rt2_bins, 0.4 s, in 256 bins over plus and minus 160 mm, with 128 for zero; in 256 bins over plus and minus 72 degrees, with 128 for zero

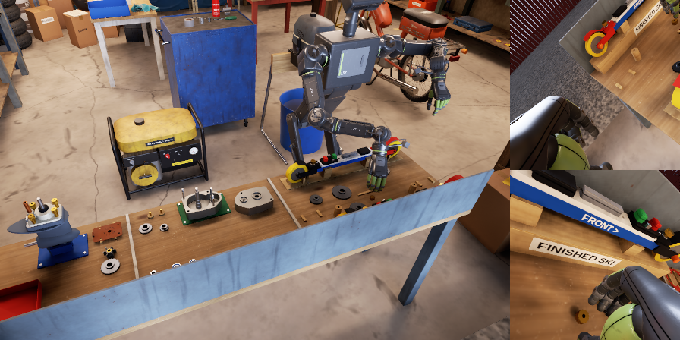R 635 -163 70, 0 0 -100, 86 -51 0, 36, tips 15 21 124, 21 72 125, 4 72 126, -13 72 121, -27 74 109. L 402 288 224, 0 -1 -100, -96 27 0, 23, tips 15 -21 125, 15 -73 126, 6 -43 74, -10 -40 66, -21 -39 59. Base. Camera 1495 -1087 1089, -71 29 -64, 37 93 1

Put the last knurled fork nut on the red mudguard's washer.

0 136 117 96 128 128 128 160 128 128 128 128 128 128 128 128 128 128 128 128 128 128 128 128 128 128 128 128 128 195 128 128 128 128 128 128 128 128 128 128 128 128 128 128 128 128 128 128
